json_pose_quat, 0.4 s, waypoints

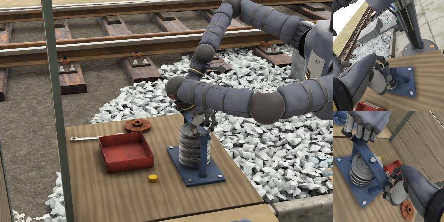R 533 -107 166, 0 0 -100, 78 63 0, 5, tips 19 32 107, 18 59 109, 7 45 63, -10 43 56, -22 42 51. L 497 78 167, 0 -1 -100, 78 62 -1, 5, tips 18 -33 106, 21 -60 109, 7 -45 63, -10 -43 56, -22 -42 51. Base. Camera 714 1505 929, -6 -90 -42, -100 7 -1
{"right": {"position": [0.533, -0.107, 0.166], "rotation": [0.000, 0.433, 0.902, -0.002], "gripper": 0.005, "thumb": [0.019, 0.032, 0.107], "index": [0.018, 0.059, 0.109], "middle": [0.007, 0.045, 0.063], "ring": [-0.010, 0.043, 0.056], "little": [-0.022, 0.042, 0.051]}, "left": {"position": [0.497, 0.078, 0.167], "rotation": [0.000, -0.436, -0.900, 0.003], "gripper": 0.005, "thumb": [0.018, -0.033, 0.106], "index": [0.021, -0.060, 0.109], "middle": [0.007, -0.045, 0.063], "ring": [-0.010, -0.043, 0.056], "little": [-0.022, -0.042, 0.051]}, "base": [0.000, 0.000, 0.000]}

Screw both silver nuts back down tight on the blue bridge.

{"right": {"position": [0.531, -0.109, 0.166], "rotation": [-0.001, 0.720, 0.694, -0.001], "gripper": 0.000, "thumb": [0.018, 0.042, 0.101], "index": [0.021, 0.047, 0.102], "ring": [-0.011, 0.042, 0.056]}, "left": {"position": [0.495, 0.078, 0.167], "rotation": [-0.001, -0.719, -0.695, 0.002], "gripper": 0.000, "thumb": [0.019, -0.041, 0.101], "index": [0.021, -0.047, 0.101]}}
